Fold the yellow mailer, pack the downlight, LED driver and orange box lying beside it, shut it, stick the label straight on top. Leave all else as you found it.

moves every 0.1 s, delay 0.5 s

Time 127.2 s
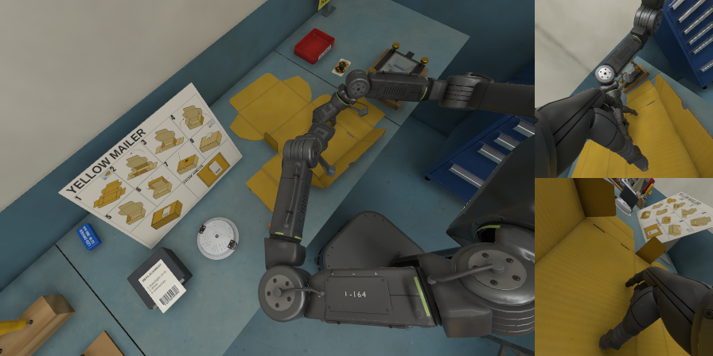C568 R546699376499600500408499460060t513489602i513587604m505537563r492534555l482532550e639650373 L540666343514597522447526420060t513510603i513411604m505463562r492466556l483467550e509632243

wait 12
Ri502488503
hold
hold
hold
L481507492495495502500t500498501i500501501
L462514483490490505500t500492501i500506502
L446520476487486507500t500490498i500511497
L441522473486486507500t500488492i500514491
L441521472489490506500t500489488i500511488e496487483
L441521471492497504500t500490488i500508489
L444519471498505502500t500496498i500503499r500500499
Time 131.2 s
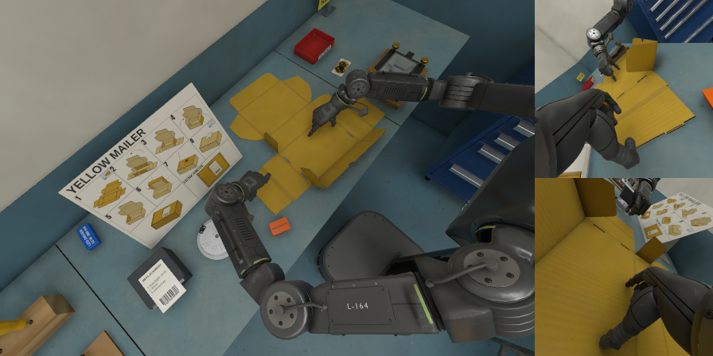C568 R546699376499600500408499460060t513489602i513587605m505537563r492534555l482532550e639650374 L491692317511598513437517424028t512489591i513432591m505463562r492466556l482467550e510634237

hold
hold
Ri503489502
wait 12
Ri502488503
hold
hold
hold
L500511500502500499500
L501521501503500498500
R503512498 L501525501
L501522502
R503513498 L502516502
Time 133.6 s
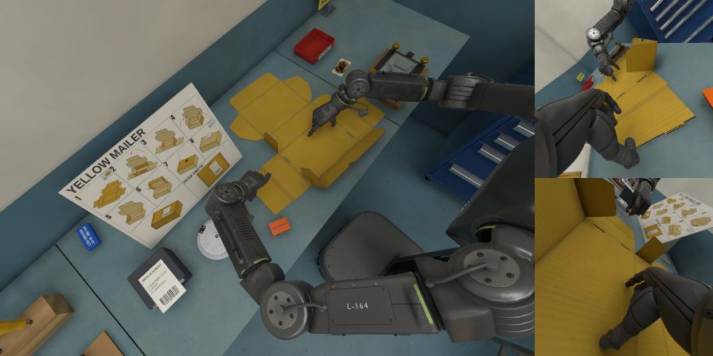C568 R546699376499600500408499460060t513489602i513587604m505537563r492534555l482532550e639650374 L491692317511599513437517424028t512489591i513432591m505463562r492466556l482467550e510634237

L503512502500500500500
L503507503
L504504504
R502513498 L506504506
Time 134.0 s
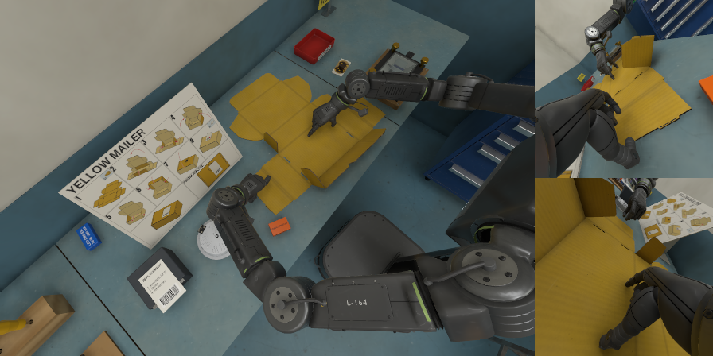C568 R546699376499600500408499460060t513489602i513587604m505537563r492534555l482532550e639650374 L491698317513598516437520425028t512489591i513432591m505463562r492466556l482467550e511636239

R501513497 L507504506
Ri503489503 L506503505
L505502504
L504499504t501498499
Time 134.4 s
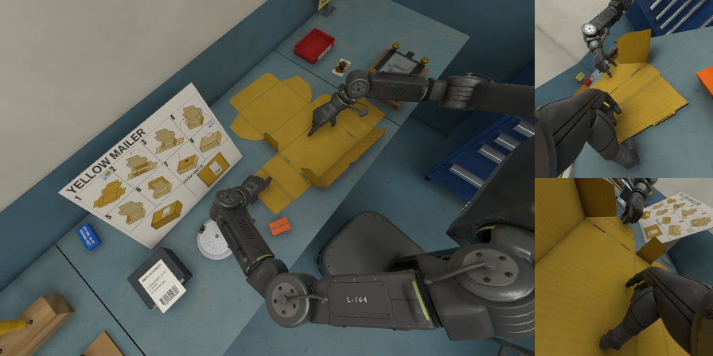C568 R546699376499600500408499460060t512489602i512587604m505537563r492534555l482532550e639650374 L492701317513598516438520425029t512489591i513432591m505463562r492466556l482467550e512638240

Ri504490502 L504495504t502498499e498496498
L505489505t502497499e497493496
Ri504491502 L506483505t503496499
L507481506t502495498
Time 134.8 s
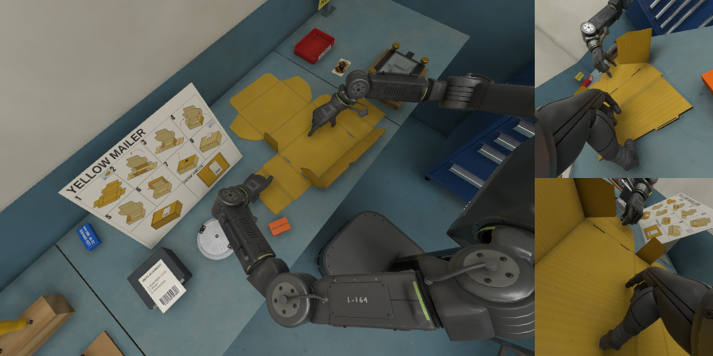C568 R546699376498600500408499460059t512489602i512585605m505537563r492534555l482532550e639650373 L493701318512598515437520424030t512491591i513432591m505463562r492466556l482467550e512639241

L509480507
L510480509t502494497
L512481510t502493497
L513483512t502493497
